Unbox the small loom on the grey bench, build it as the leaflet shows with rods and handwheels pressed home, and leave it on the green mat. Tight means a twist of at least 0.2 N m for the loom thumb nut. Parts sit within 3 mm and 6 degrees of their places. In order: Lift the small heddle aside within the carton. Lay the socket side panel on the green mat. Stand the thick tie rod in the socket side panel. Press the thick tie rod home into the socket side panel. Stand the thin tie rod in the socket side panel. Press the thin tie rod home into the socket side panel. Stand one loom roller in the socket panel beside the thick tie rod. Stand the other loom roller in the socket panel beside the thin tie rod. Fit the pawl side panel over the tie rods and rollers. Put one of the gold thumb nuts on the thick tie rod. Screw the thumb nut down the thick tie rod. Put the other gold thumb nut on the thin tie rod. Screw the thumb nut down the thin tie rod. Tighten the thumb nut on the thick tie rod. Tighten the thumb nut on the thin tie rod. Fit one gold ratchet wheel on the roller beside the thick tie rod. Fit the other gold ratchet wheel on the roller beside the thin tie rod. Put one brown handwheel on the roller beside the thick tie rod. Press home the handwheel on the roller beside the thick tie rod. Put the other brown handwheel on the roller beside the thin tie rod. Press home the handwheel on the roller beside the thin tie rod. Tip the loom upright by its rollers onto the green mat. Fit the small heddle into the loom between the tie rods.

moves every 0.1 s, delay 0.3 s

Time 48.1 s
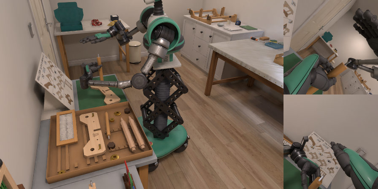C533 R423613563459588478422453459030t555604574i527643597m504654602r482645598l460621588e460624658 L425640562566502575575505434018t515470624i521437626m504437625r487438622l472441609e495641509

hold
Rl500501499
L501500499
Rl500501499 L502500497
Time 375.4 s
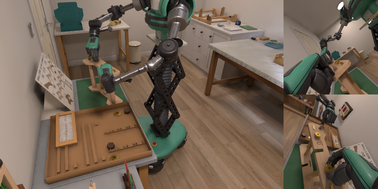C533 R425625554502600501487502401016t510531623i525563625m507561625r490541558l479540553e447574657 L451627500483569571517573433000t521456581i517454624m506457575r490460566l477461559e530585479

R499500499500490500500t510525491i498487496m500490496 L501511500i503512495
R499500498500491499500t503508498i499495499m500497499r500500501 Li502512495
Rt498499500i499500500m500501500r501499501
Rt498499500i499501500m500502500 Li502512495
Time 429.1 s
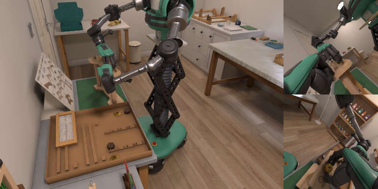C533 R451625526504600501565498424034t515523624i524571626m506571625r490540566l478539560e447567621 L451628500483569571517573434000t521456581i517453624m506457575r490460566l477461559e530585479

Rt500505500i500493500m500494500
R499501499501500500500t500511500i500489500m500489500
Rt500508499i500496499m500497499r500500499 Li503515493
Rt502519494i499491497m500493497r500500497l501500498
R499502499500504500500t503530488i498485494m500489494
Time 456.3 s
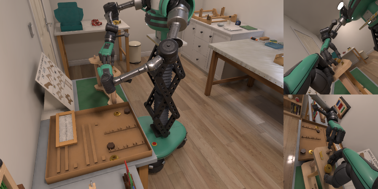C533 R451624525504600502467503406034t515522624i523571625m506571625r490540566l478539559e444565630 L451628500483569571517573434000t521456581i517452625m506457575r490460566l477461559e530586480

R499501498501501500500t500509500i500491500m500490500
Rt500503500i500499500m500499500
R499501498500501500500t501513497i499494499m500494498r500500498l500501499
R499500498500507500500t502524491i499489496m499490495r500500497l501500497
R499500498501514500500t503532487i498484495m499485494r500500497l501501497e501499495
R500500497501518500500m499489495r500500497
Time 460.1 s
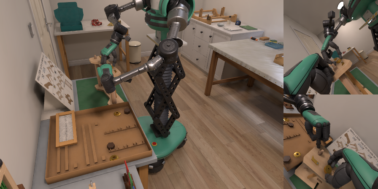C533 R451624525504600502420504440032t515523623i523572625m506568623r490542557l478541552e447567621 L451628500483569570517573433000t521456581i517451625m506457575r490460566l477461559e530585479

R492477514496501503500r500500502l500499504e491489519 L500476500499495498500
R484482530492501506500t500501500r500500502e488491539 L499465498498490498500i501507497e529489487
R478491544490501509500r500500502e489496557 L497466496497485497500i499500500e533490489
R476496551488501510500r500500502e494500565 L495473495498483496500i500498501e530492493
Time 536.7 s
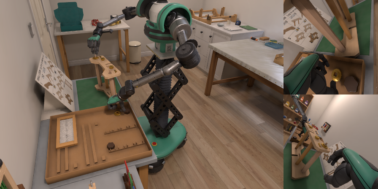C533 R414629597494589456484455412034t515522624i524571625m507571626r490541566l478539560e471582702 L461680484500600500590500457026t516482607i516425608m506457574r490460567l478460560e552587469

Li500501500
Lt500499500
Lt500501500i500501500
Lt500499499i501503499m500500499r500500498l501499499
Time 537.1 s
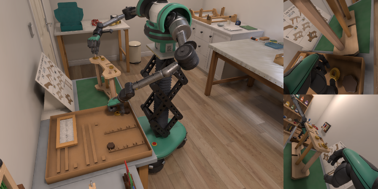C533 R414629597494589456484455412034t515522624i524571625m507571626r490541566l478539560e471582702 L460683484500600500590500457019t517477607i517430608m506457574r490460567l478461560e551588469

Lt500499500i500501500m500499500r500500499l501500500
Lt500498500
L499501500500501500500r500500501
L499503500
L499504500
L500504500
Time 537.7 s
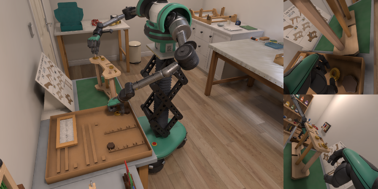C533 R414629597494589456484455412034t515522624i524571625m507571626r490541566l478539560e471582702 L460683484500600500590500456017t517475606i517431608m506456574r490460566l479461560e551588469

L500503500
L500503500
L500503500
hold
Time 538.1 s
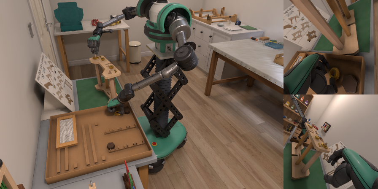C533 R414629597494589456484455412034t515522624i524571625m507571626r490541566l478539560e471582702 L460684484500600500590500456017t517475606i517431608m506456574r490460566l479461560e551590469

L500502500
L500502500
L500502500
L500502500
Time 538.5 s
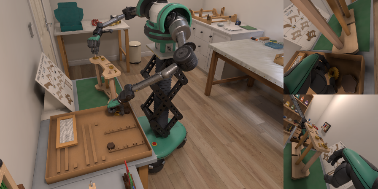C533 R414629597494589456484455412034t515522624i524571625m507571626r490541566l478539560e471582702 L460685484500600500590500456017t517475606i517431608m506456574r490460566l479461560e550590470

L500502500
L501503500
L500500500
hold
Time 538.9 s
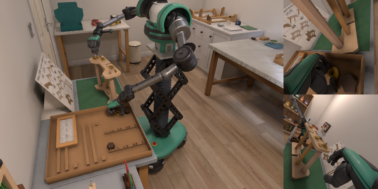C533 R414629597494589456484455412034t515522624i524571625m507571626r490541566l478539560e471582702 L460686484500600500590500456016t517475606i517432607m506456574r490460566l479461560e550591470

hold
hold
hold
hold
L501500500i500499501
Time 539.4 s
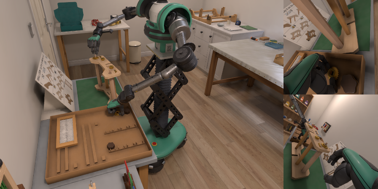C533 R414629597494589456484455412034t515522624i524571625m507571626r490541566l478539560e471582702 L460686484500600500590500456017t517475606i517431608m506456574r490460566l479461560e550591470

hold
Lt500498500i500501501
Lt501495500i501505500
hold
Lt500501500i500505500
Li500502500
Lt500500499i500502499m500500499r500500499
Lt500496498i500503498m500500497r500500497l500500498
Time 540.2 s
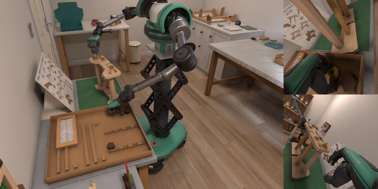C533 R414629597494589456484455412034t515522624i524571625m507571626r490541566l478539560e471582702 L460686484500600500590500456012t517473606i518436608m506456574r490460566l479461560e550591470

Lt501494498i501505498
Lm500500497r500500497l501500497
L500500500t500495499i501506498m500500497r500500497
Lm500500497r500500497l501499497
L500501500t500495498i501507497m500500497r500500497
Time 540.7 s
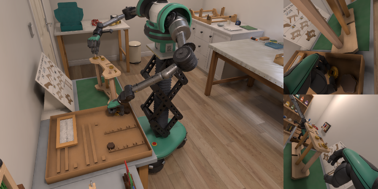C533 R414629597494589456484455412034t515522624i524571625m507571626r490541566l478539560e471582702 L460686484500600500590500456011t518472606i518436607m506456571r490460564l479461558e550591470

Lm500500497r500500497l500500498
Lm500500497l500500498
Lm500500497r500499497l500500498
hold
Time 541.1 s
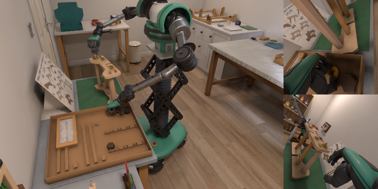C533 R414629597494589456484455412034t515522624i524571625m507571626r490541566l478539560e471582702 L460686484500600500590500456010t518471606i518436608m506456568r491460560l479460554e550591470

L500500500m500499498l500499499
hold
L500499500r499499499l500499499
L500498500
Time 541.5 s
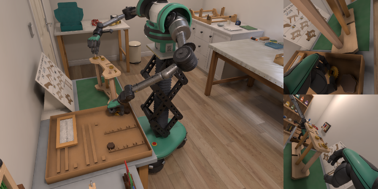C533 R414629597494589456484455412034t515522624i524571625m507571626r490541566l478539560e471582702 L460686484500600500590500456011t518471606i518436608m506455564r491459557l479460552e550591470

L500497500
Lr500498499l500499499
L500497500
L500496500
L500495500
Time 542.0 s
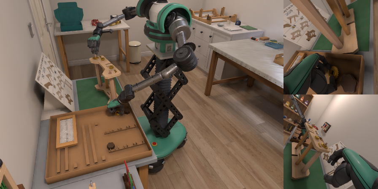C533 R414629597494589456484455412034t515522624i524571625m507571626r490541566l478539560e471582702 L460685484500600500590500456011t518471607i518436608m506455563r490458556l478459551e550590470

L500495500
L500494500
L500493500
L500493500
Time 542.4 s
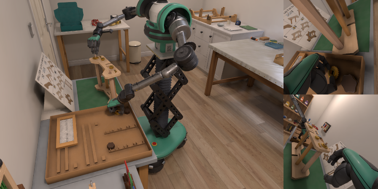C533 R414629597494589456484455412034t515522624i524571625m507571626r490541566l478539560e471582702 L460684484500600500590500456011t518471607i518436608m506455563r490457555l478458550e551589469

L500494500
L500496500
hold
L500499500
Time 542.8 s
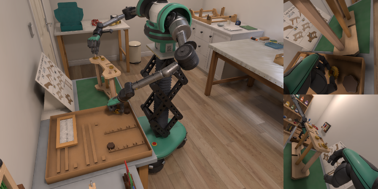C533 R414629597494589456484455412034t515522624i524571625m507571626r490541566l478539560e471582702 L460681484500600499590500456011t518471607i518436608m506455563r490457555l478458550e552588469

hold
L500499500
R503495493 L500494500
R507490483 L500488500
R512483471 L500476500
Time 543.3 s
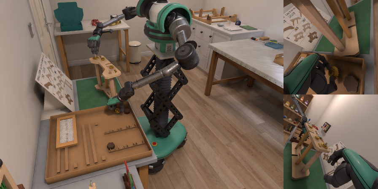C533 R414629597494589456484455412034t515522624i524571625m507571626r490541566l478539560e471582702 L460681484500600500590500456011t518471607i518436608m506455563r490457555l478458550e552588469

R514478462500501500500 L500467500500499500500
R517475456 L496456499500498499500t499495497
R518474455 L491450498500496499500
R518473454499501501500 L485447497500494499500
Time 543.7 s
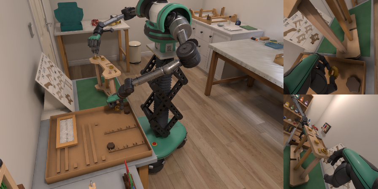C533 R417623586494590456483456412034t515522624i524571625m507571626r490541566l478539560e467583699 L460672484500600499590500456011t518471607i518436608m506455563r490457555l478458550e554583468

R518473454 L481448498501493498500
R518474453500502500500e475502469 L478448497501493498500
R518474454 L477448496500493499500
R517475456 L477448495500493499500
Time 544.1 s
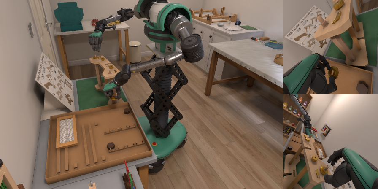C533 R425613568493589455483455412034t515522624i524571625m507571626r490541566l478539560e458585689 L455652483502600500593498463011t517471607i518436608m506455563r490457555l478458550e555577466

R516477460499501500500 L477449496500493499500
R512481468 L477449497500493498500
R509486477 L476450499500493498500
R505492488 L475457511500494499500e470502501
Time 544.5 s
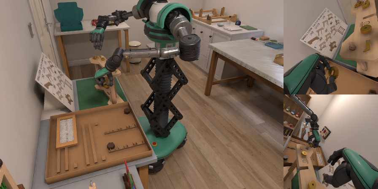C533 R432603550493589456481455413034t515522624i524571625m507571626r490541566l478539560e449586674 L446630482503600501596497473011t517471607i518436608m506455563r490457555l478458550e551576466

L475468527500494499500e469501502
L486482541500493499500e476503503
L501493548500493499500e488503502
L523499543500493499500
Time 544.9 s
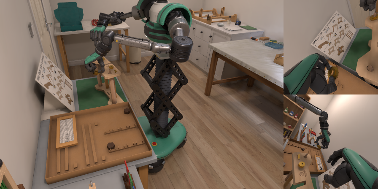C533 R434599543493589455481455413034t515522624i524571625m507571626r490541566l478539560e446587668 L436613486505600502598495482011t517471607i518436608m506455563r490457555l478458550e539577466

R501500500 L539501534500494499500
L540507523500494499500
L531518515500496499500
L517522508501498499500
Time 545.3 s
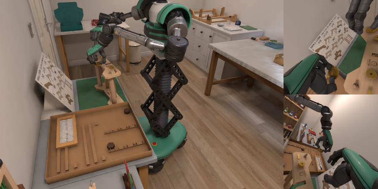C533 R434599543493589455481455413034t515522624i524571625m507571626r490541566l478539560e446587668 L442612503506600502599494491011t517471607i518436608m506455563r490457555l478458550e540577466

L506520503
L500512501
hold
L500500500
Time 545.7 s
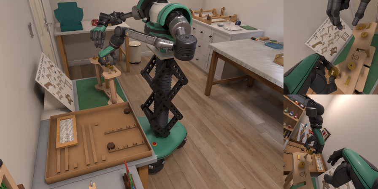C533 R434599543493589455481455413034t515522624i524571625m507571626r490541566l478539560e446587668 L451619507507600502600493495011t517471607i518436608m506455563r490457555l478458550e547575466

hold
hold
L500500500500502500500
L500500500500506500500
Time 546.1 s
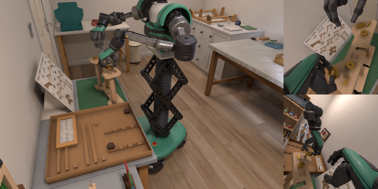C533 R434599543493589455481455413034t515522624i524571625m507571626r490541566l478539560e446587668 L451620507507600503600493495011t517471607i518436608m506455563r490457555l478458550e547576466

L500500499500511500500
L500500499500515501500
L500500500501518501500
L500500500501519501500
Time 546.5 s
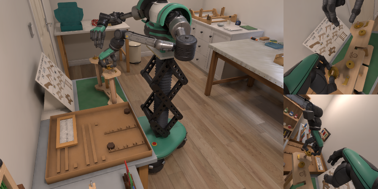C533 R434599543493589455481455413034t515522624i524571625m507571626r490541566l478539560e446587668 L450620507507600502599493488011t517471607i518436608m506455563r490457555l478458550e548576466

L500500500501519500500
L500500500501519500500
L500500500501520501500
L501500499500520501500
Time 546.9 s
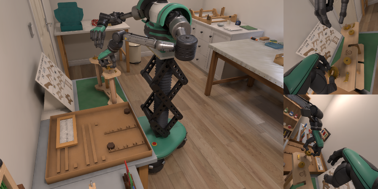C533 R434599543493589455481455413034t515522624i524571625m507571626r490541566l478539560e446587668 L451621507507600501593494463011t517471607i518436608m506455563r490457555l478458550e548576466

L501500499500518500500
L500500500500516500500
L500500500501513500500
L500500500501510500500
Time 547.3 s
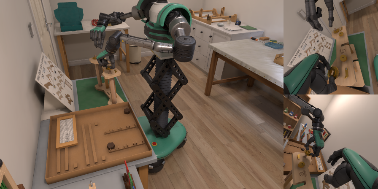C533 R434599543493589455481455413034t515522624i524571625m507571626r490541566l478539560e446587668 L451621507506600500579495439011t517471607i518436608m506455563r490457555l478458550e545577466

L500500500500506500500
hold
hold
hold
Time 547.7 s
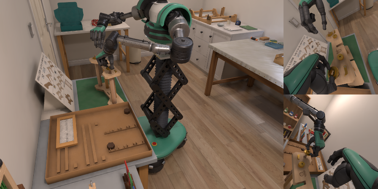C533 R434599543493589455481455413034t515522624i524571625m507571626r490541566l478539560e446587668 L451621507506600500569496428011t517471607i518436608m506455563r490457555l478458550e543579466

L500501500500501501500
L499503501500502501500
L500504501500502500500
L500505501
L500505500
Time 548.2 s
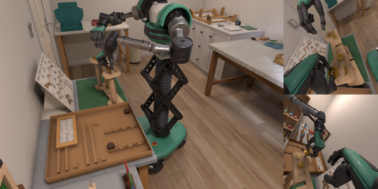C533 R434599543493589455481455413034t515522624i524571625m507571626r490541566l478539560e446587668 L450622507505600499568496427011t517471607i518436608m506455563r490457555l478458550e543579466

L500505500
L500505500
L500505500
L500505500
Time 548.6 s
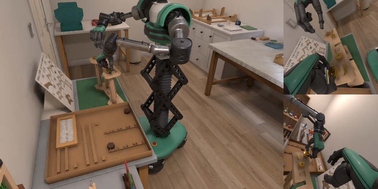C533 R434599543493589455481455413034t515522624i524571625m507571626r490541566l478539560e446587668 L450624507506600499567496426011t517471607i518436608m506455563r490457555l478458550e543580466

L500505500
L500505501
L501505500
L501505500
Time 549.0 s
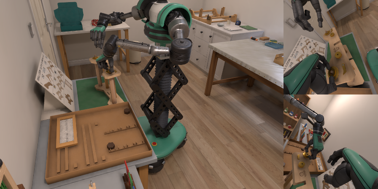C533 R434599543493589455481455413034t515522624i524571625m507571626r490541566l478539560e446587668 L450626507506600499567496426011t517471607i518436608m506455563r490457555l478458550e543580467

L500505500e501497499
hold
L500499500e501502500
hold
